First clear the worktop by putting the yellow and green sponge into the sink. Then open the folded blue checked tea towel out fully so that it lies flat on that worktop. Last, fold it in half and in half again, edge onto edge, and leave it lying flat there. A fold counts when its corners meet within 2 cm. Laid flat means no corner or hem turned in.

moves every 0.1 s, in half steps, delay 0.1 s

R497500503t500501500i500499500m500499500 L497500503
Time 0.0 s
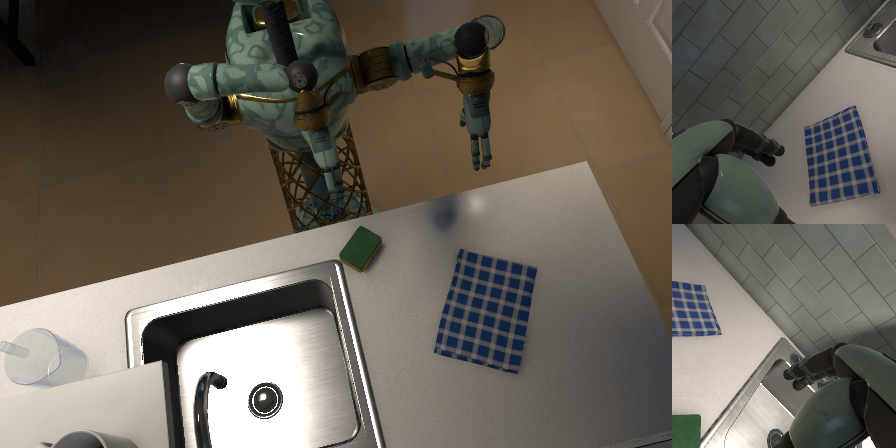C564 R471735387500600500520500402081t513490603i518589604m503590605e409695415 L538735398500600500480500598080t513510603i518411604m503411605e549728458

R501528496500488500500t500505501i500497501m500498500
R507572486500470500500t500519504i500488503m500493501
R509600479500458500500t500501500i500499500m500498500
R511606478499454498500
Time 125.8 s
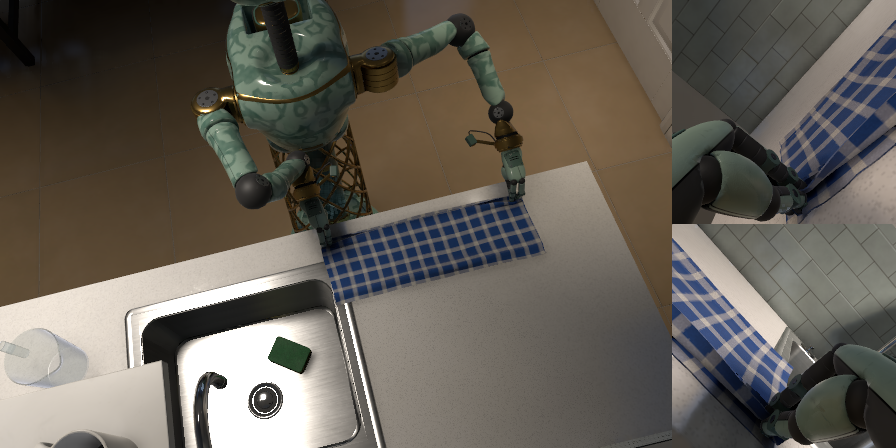C564 R459812384510591460523459412000t512534605i518541605m503540606e428747387 L571812407510591460478541589000t513464605i518458606m504464604e542758489

hold
hold
R498480494496500499500 L499478496496498501500
R500458485493500498500 L501456487491498498500
R502442475489500497500 L502440475489498497500
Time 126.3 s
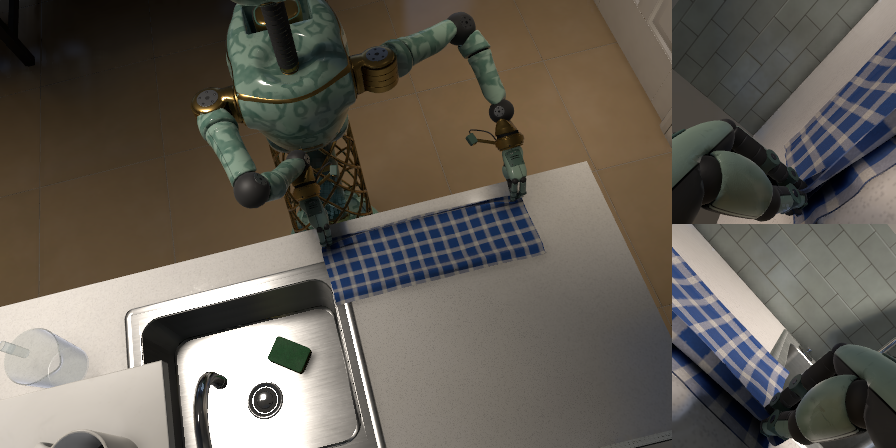C564 R459809383511590459523457412000t512534605i518541605m503540606e428745387 L571809406510590459477543588000t513464605i518458606m504464604e542757489

R505430464484500496500 L502428462484498496500
R507428448481500497500 L506426451482496494500
R510430435480500495500 L509428442480496495500
R513432430478500494500 L509430433478496494500
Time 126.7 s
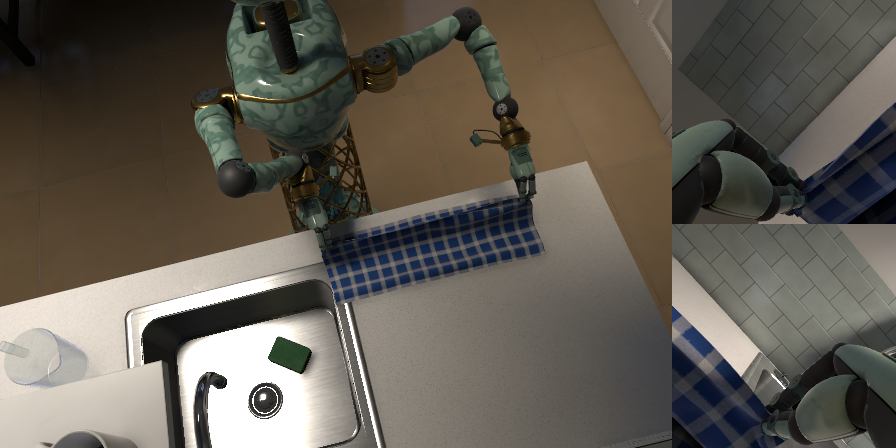C564 R461792371514584447521445419000t512534605i518541605m503540606e421730387 L574792394514584447477555580000t513464605i518458606m504464604e545750484

R512436429476500494500 L510432429475494492500
R512440427473500493500 L512436427475494492500
R513442424473500493500 L511440425475494492500
R512458422474500495500e493502496 L510454423475494490500
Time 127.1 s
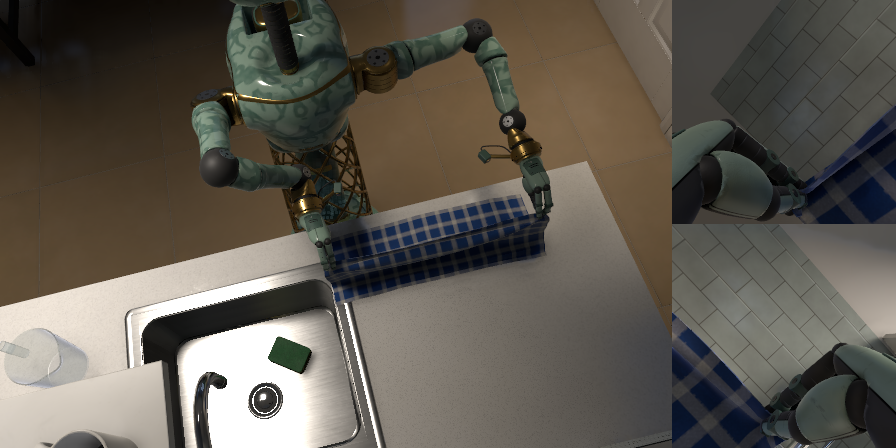C564 R464780356517573434518432429000t512534605i518541605m503540606e418724388 L577780379520574435477568570000t513464605i518458606m504464604e549749476

R510478423476500494500 L510474423475494490500
R510510429484500494500 L508504428482496494500
R509538440491500496500 L504532439
R507550457 L503544456498500499500
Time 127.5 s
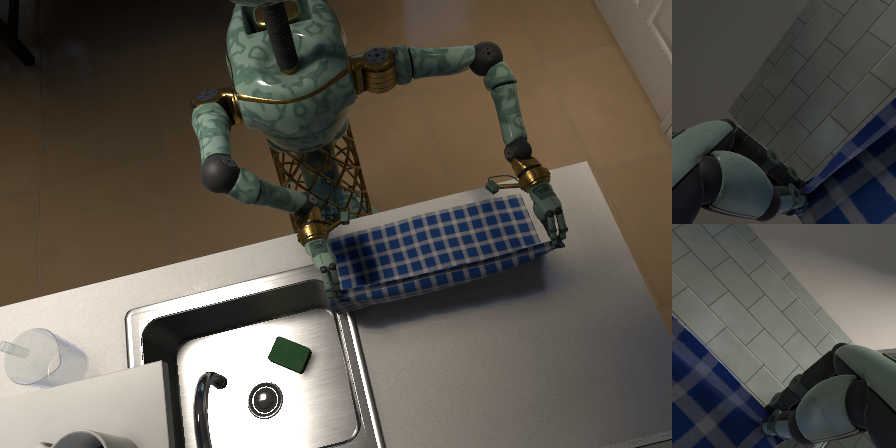C564 R468777338519562424515422440000t512535605i518541605m503540606e417726387 L580777361526562426479578558000t514464605i519457606m504464604e552749460

R503548474 L501542473
L498524492
R497502511 L495498512
R491482536502498499500 L491478536502500499500
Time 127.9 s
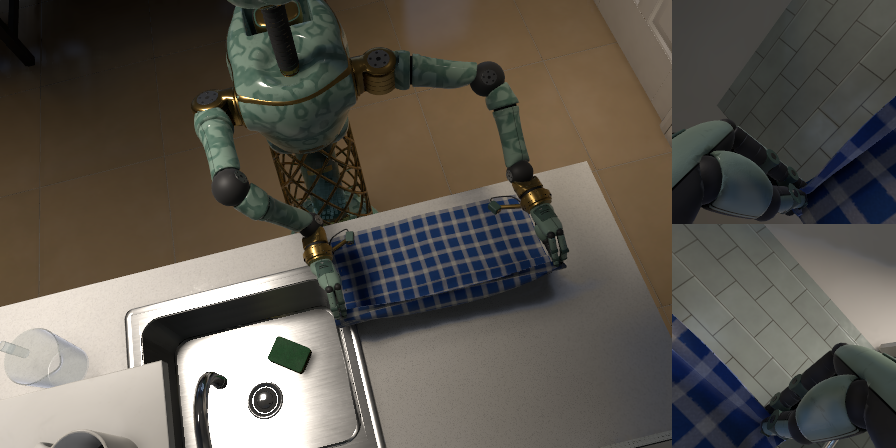C564 R469785333519561423515421441000t512535605i518541605m503540606e420735385 L581785356526562426479579558000t513464605i518457606m504464604e551750448

R485470554504500501500 L488468555504500501500
R484476564509500504500 L484474566509502504500
R485490568516500504500 L481488569514502505500
R483510569520500505500 L481508569520504507500
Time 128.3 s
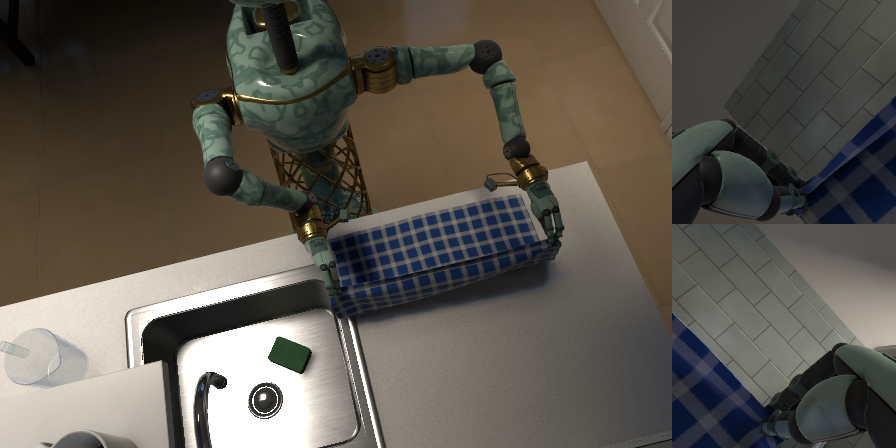C564 R467780345519566427517425436000t512535605i518541605m503540606e418728387 L579780368524566429478575562000t513464605i518457606m504464604e552749462

R483530569522500506500 L481526567523506508500
R484542566524500506500e505516497 L482540565525506508500
R484550566524500506500 L483546562524506506500
R486550557520502505500 L485544554520504505500
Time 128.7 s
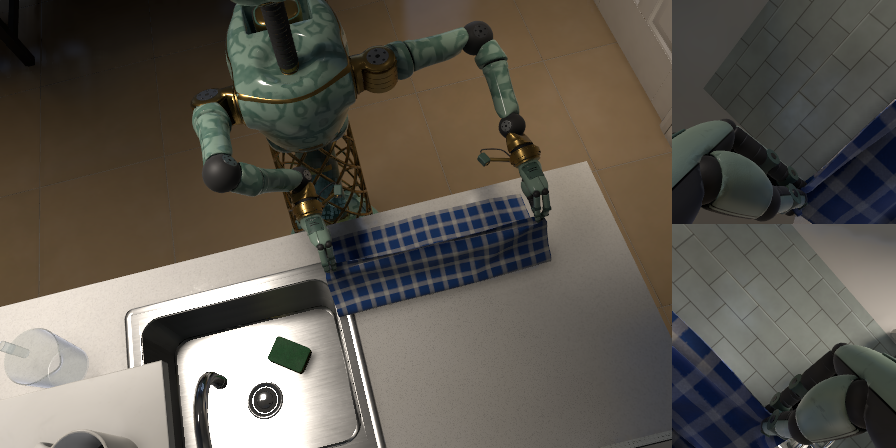C564 R463787360516578440520438424000t512535605i518541605m503540606e418727387 L576787383518578440477562575000t513464605i519457606m504464604e549750475

R488546547516500504500 L487542545514502505500
R490544540513500503500 L488542540511502503500
R489544538511500503500 L489542538513502503500
R490546540513500503500 L489544538514502505500
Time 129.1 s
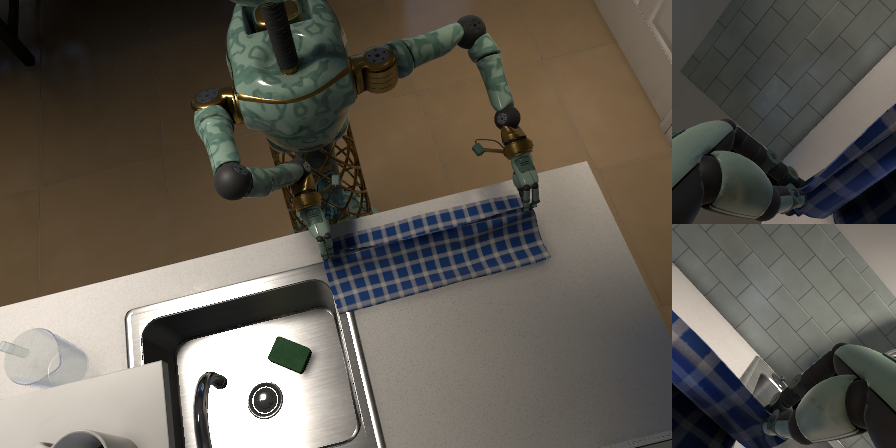C564 R461798371513585449521447418000t512535605i518541605m503540606e422733386 L574798393514585449477553581000t513464605i519457606m504464604e546752482

R490546540513500503500 L487546539514504505500
R489542538513500503500 L489540538513504503500
R490536534511500503500 L490534534511502503500
R493528527509500502500 L491528527509500502500
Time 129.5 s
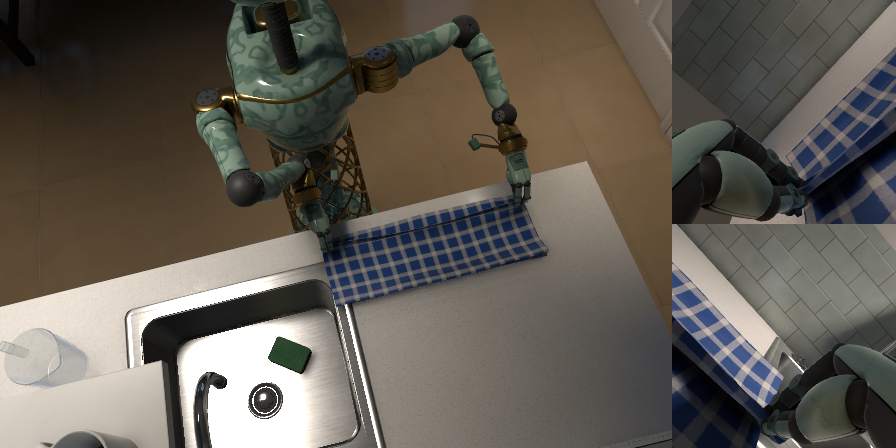C564 R460808379511590457522456413000t512535605i518541605m503540606e425741386 L572807402511590457478544587000t513464605i519456606m504464604e544756486

R494522522506500500500 L494520522506502500500
R494516516 L494512516
R496510509 L494506510
R497504505 L495502505
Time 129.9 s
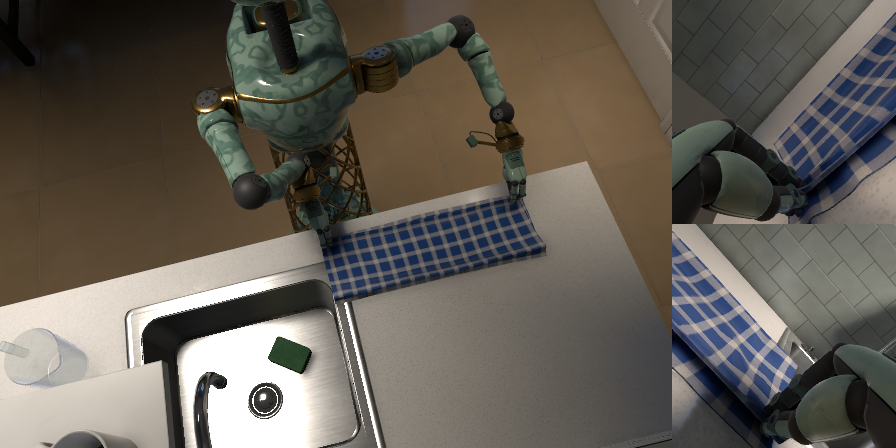C564 R459812383510591460523459412000t512535605i518541605m503540606e427746386 L571812406510591460478541589000t514464605i519456606m504465604e542759488

R497500503
hold
hold
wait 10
R498500501502500501500 L498496501502500501500
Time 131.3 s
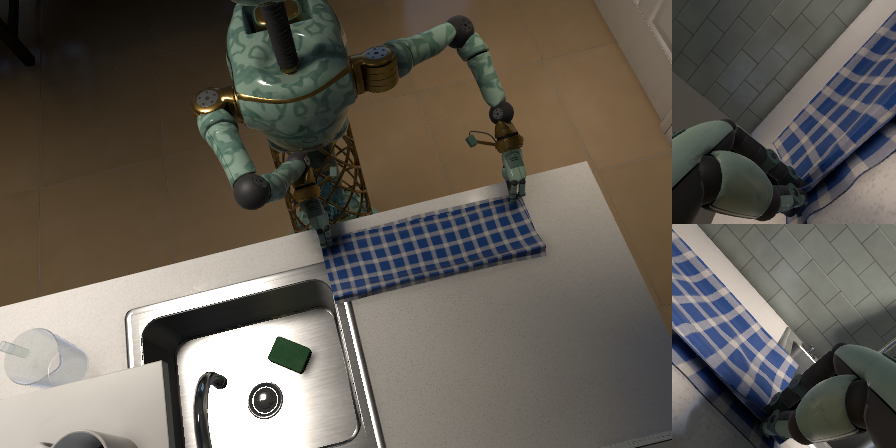C564 R459812384510591460523459412000t512535605i518541605m503540606e428746386 L571812406510591460478541589000t514464605i518456606m504465603e541759489

R498498501505500503500t504526487i498485492m501493494 L498496501504502501500t502477488i497517492m500502498
R496498501509500504500t502506496i500503500m500506498 L501492504511500501500t500496496i499501498m499488501
R496496501515500502500t500487499i500516500m499516499 L499492502515500502500t499515500i499485500m499478502
R498494501518500504500t500481500i500519500m499519500 L496492499518500504500t498521500i499482499m499473503
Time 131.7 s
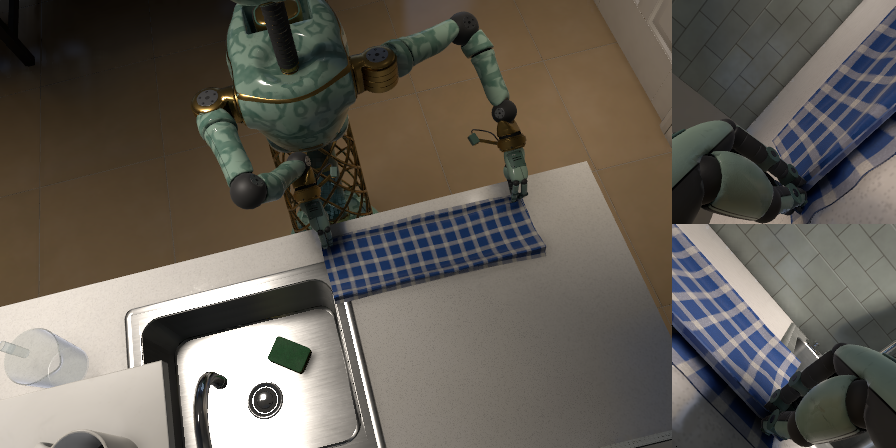C564 R459812384508594466524465409000t513536604i518544606m504543605e426745386 L572811407508594466478535591000t514463603i519455606m503461603e543755487

R498494501516500504500t500479500i499519499m499517500 L495492497516500504500t499522501i499482499m501480501
R498496501509500502500t500489500i500509500m500509500 L493498498t500511500i500492499m501491500
R497498503504500501500t500497500i500502500m500503500 L494498502504500501500t500503500i500498500m501498500
R497492505507500502500 L495488505506500500500
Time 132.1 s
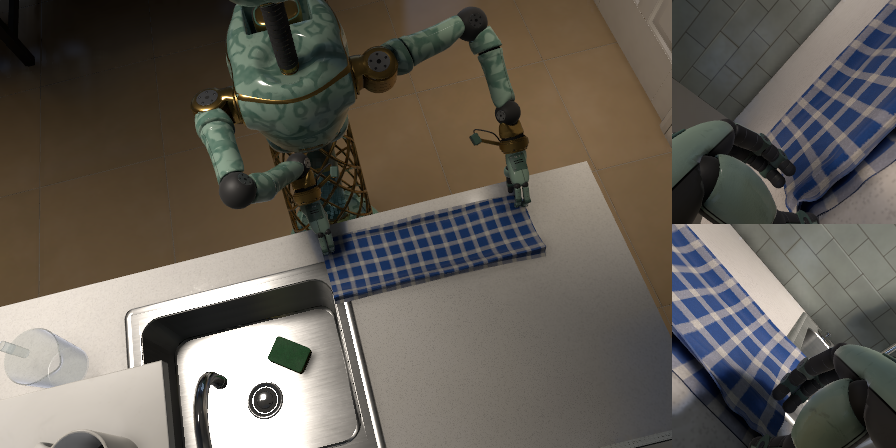C564 R459811384506597475524474406034t513516604i518563605m503562605e422740385 L571811406506597475477526594033t513484604i518437605m504437605e547745482

R497480505511500501500 L496478507511500501500m500501500
R495466505513500503500e473468499 L495466505514500505500i500501500
R495458505516500504500e467464500 L494458502516500504500
R497472503 L494470500
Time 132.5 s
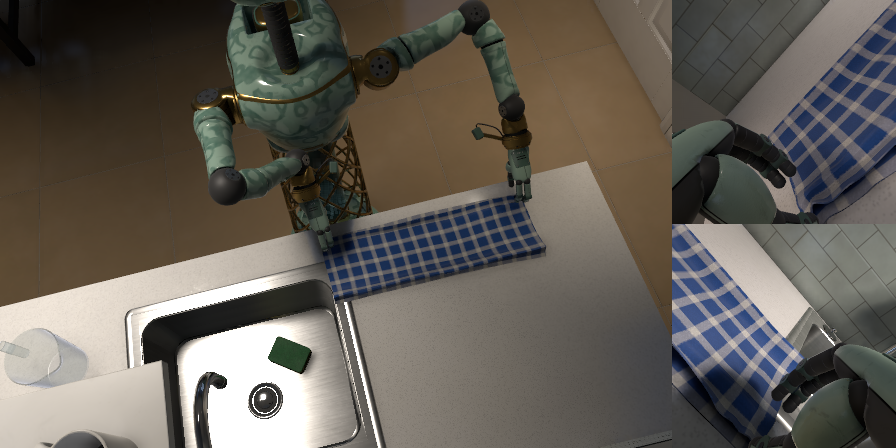C564 R458806385504599483525483405032t513517605i518562605m503562605e418735384 L571805407503599483477517596032t513483604i518438605m504438605e546740481

hold
R499500502500500500500 L498498501500500500500
R501500502
hold
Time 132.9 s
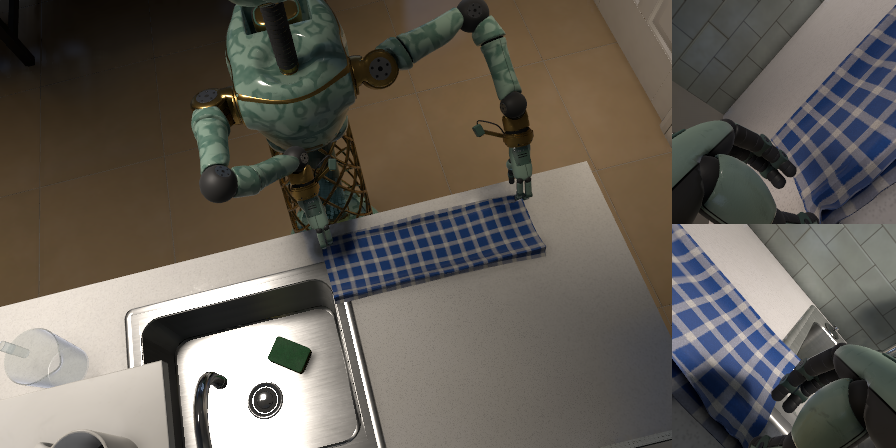C564 R458803385503599486525486404032t513517605i518562605m503562605e415732385 L571803407503599486477514596032t513483604i518438605m504438605e546738480

R501500496502500499500 L494500493502500499500e505498488
R527504460509496502500 L485502452509502502500e520510451
R554506422516492504500 L480506408516504504500
R567506403518492506500 L478508388518504504500
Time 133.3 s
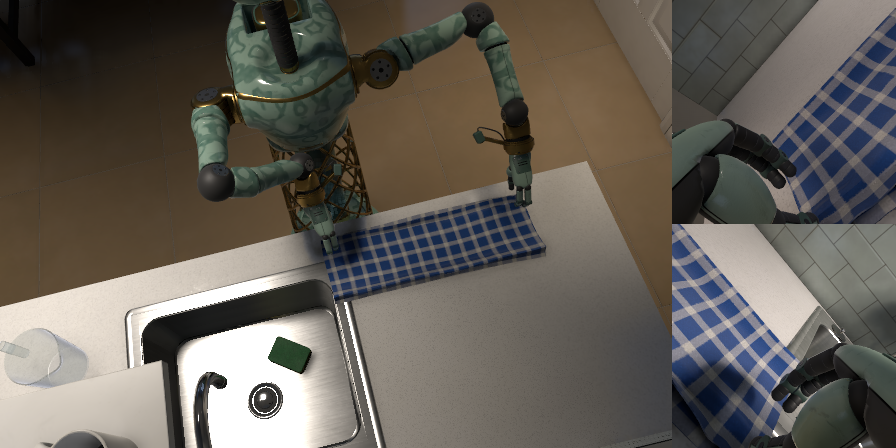C564 R463804379502600491527491404032t513517605i518562605m503562605e414732384 L569803400502600491478509597032t513483604i518438605m504438605e548738476

R567508403518492504500 L481508389518502504500
R556518421513492503500 L484518409515502502500
R538526442509494502500 L486526433509502502500
R520526466504496499500 L490524463
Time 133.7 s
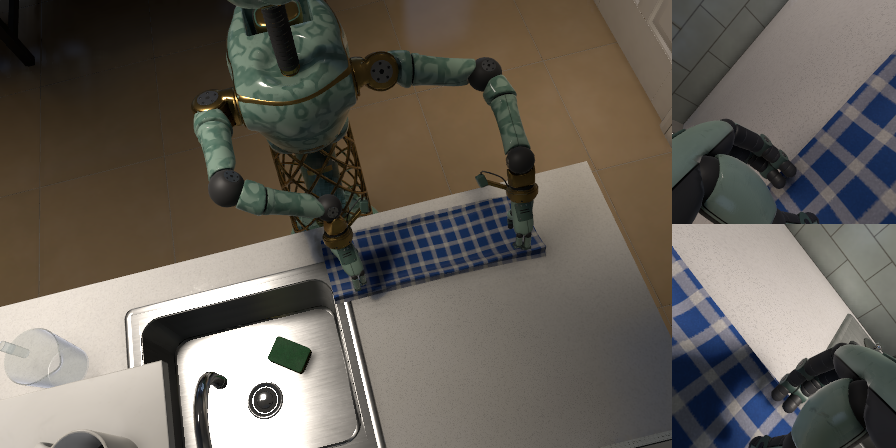C564 R477808360498600504532504405032t513517605i518562605m503562605e418735384 L567807378498600504480495598032t513483604i518438605m504438605e552755455

R504522484 L494520485499500498500
R498518494 L498516494
R497516497 L498512494
L497508497
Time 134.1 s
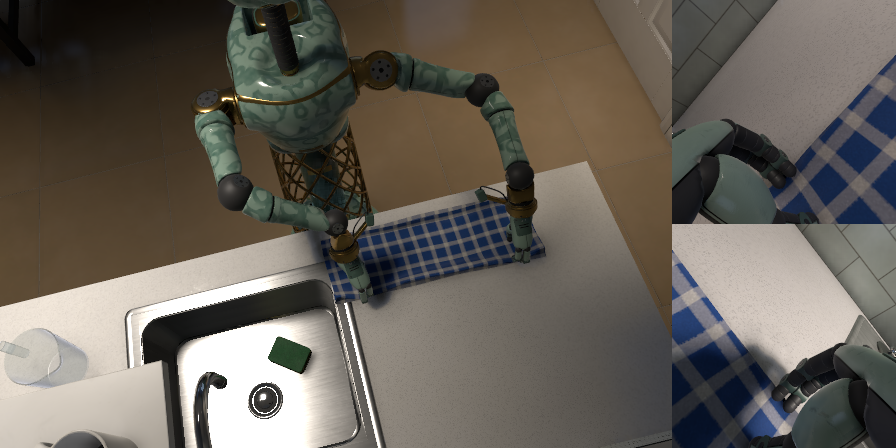C564 R479812356498600505533505406032t513517605i518562605m503562605e421741384 L566812373499600505480495598032t513483604i518438605m504438605e550760448

R498502499
hold
L497496503
R497490505 L497486503
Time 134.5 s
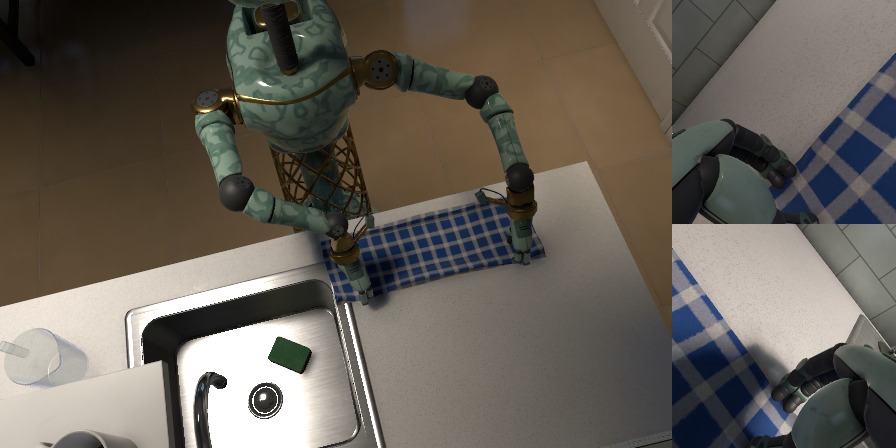C564 R479813355498600505533505406032t513517605i518561605m503561605e422742384 L566813373499600505480495598032t513483604i518439605m504439605e550760447

R497478505 L497476505
R496470507 L496470507
R494468510 L494468508
R494478508 L496478507
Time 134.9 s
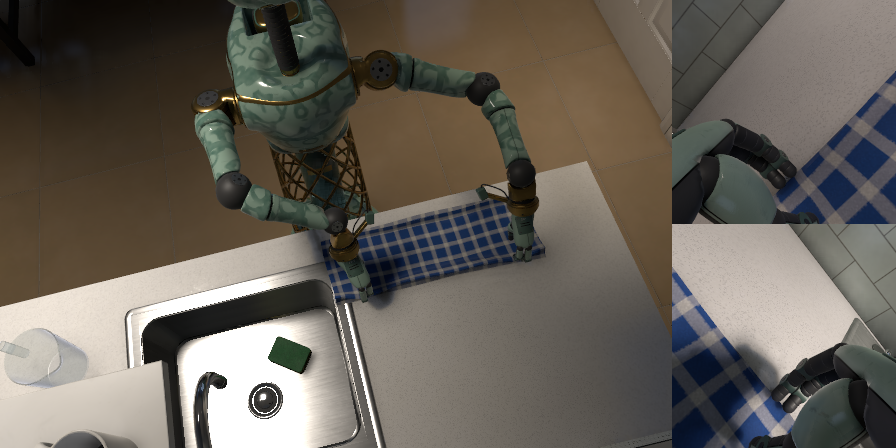C564 R479808356498600505533505406032t513517605i518561605m503562605e421739385 L566808373499600505480495598032t513483604i518439605m504439605e550758448

hold
hold
hold
R438502500e451496488 L539504531
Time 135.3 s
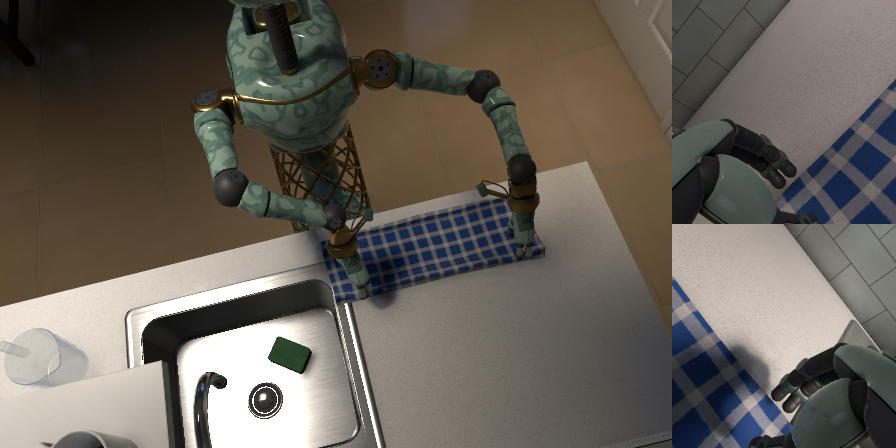C564 R478806356498600505533505406032t513517605i518561605m503562605e420737385 L566806374499600505480495598032t513483604i518439605m504439605e551757448

R386504501e405488484 L575508555
R415514500 L550514534
R469524492 L515524502
R498526484 L505526480
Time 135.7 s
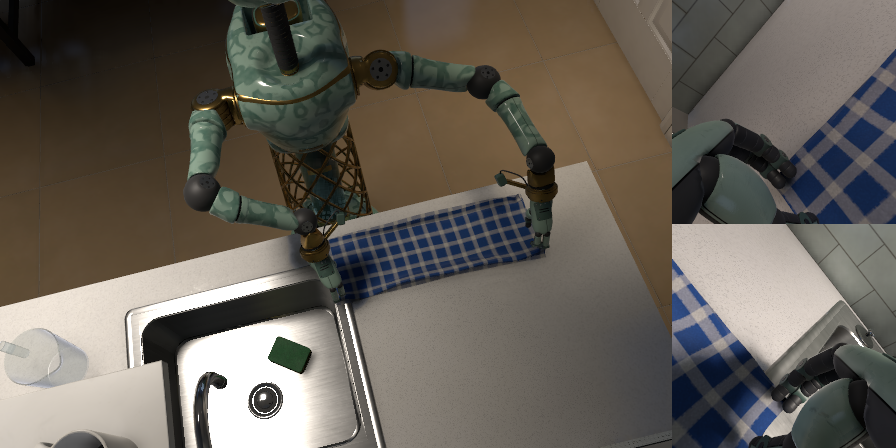C564 R463808355499600504533504406032t513517605i518561605m503562605e406735382 L577809380499600504480495598032t513483604i518439605m504439605e551757451

R504522484 L505522472
R504512491 L501512481
R497504497 L497502495
hold
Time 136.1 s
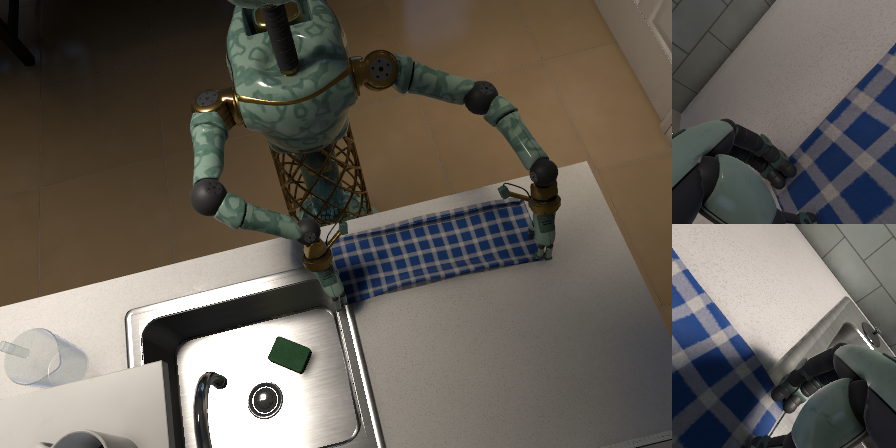C564 R464812352498600505533505406032t513517605i518561605m503561605e408739382 L579813375498600505480495598031t513483604i518439605m504439605e549760444

R495498503 L493496504
R497488503 L495486505m500499500
R506478507500498500500 L487474506500504500500
R550480524500484500500 L443476503500518500500
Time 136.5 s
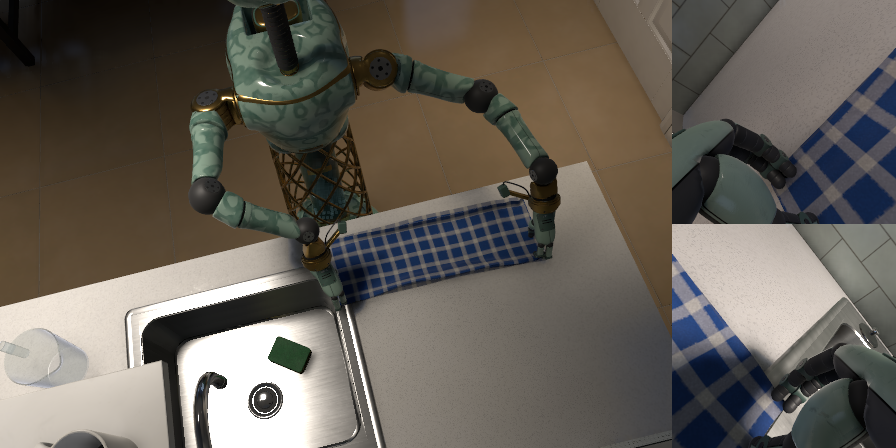C564 R464810352498600505533505406032t513517605i518561605m503561605e408738382 L578811375499600505480495598032t513483604i518439605m504438605e549760444

R598486540500468500500 L397484501500532500500
R618492545500462500500 L378488499500540500500
R613496542500464500500 L384492498500538500500
R570510521499478498500 L427506490501524502500
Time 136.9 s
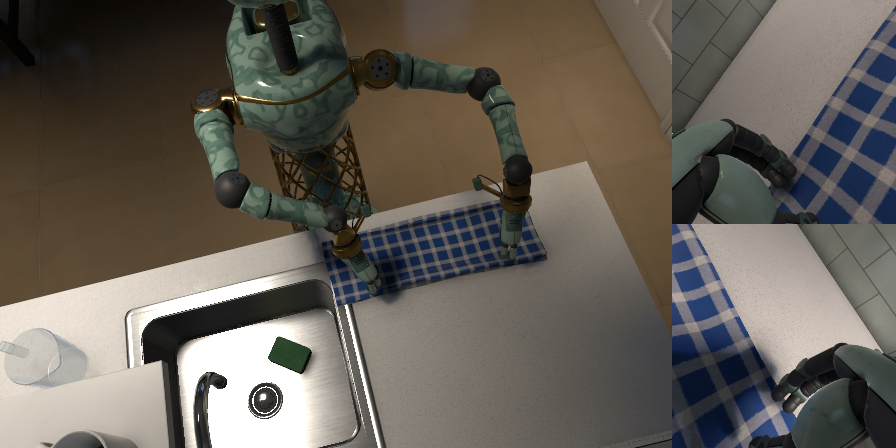C564 R485808359496600504554506416032t513517605i518561605m503561605e421738385 L557807375501600505504495600032t513483604i518439605m504438605e551757449

R522522496 L473522484
R500524484 L493524483e489526476
R498520484 L498518484
R498512492 L498510492
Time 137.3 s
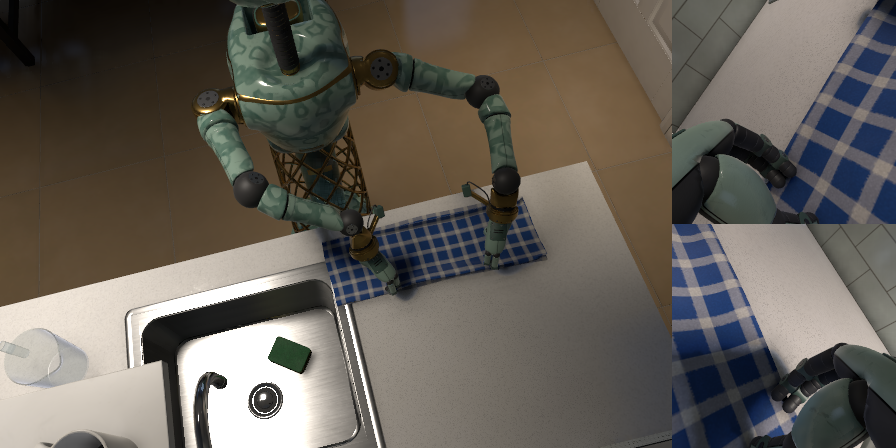C564 R492812358497600504559505419032t513517605i518561605m503561605e428743387 L552812371500600505512495599032t513483604i518439605m504438605e550759446

R498504499 L498504499
L499500502
R497498503 L497496503
R495486503 L497486503
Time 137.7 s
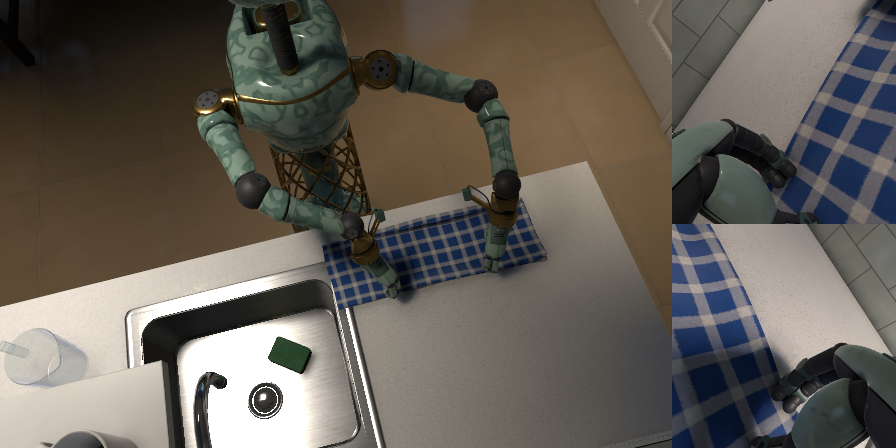C564 R492813357497600504559505419032t513517605i518561605m503561605e429745387 L552812370500600505511495599032t513483604i518439605m504438605e549761445

R498476509500496500500 L491476505500504500500
R519478518500478500500 L469476506500524500500
R542484526500458500500 L444482507499544498500
R551488528500448500500 L433488505498552499500
